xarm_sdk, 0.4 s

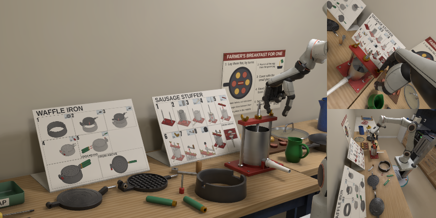R 555 -287 235, -1 1 -100, 96 30 -1, 27, tips 21 34 177, 22 102 179, 9 62 105, -14 57 94, -30 55 84. Base. Camera -680 1251 691, 77 -59 -24, -60 -80 4
arm.set_servo_cartesian([555.1, -286.8, 234.8, -179.6, -0.5, 107.2])
arm.set_gripper_position(169)
arm.move_thumb(21.3, 33.6, 176.8)
arm.move_index(21.5, 101.6, 178.6)
arm.move_middle(9.2, 62.4, 105.3)
arm.move_ring(-14.3, 57.3, 93.6)
arm.move_little(-30.2, 55.4, 84.4)
base.move(0.0, 0.0, 0.0)

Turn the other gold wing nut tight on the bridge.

arm.set_servo_cartesian([521.8, -289.2, 234.4, -179.7, -0.3, 103.9])
arm.set_gripper_position(162)
arm.move_thumb(21.4, 33.6, 176.8)
arm.move_index(21.1, 98.9, 178.0)
arm.move_middle(9.1, 62.3, 105.4)
arm.move_ring(-14.4, 57.2, 93.6)
arm.move_little(-30.2, 56.3, 83.6)
base.move(0.0, -0.1, 0.0)
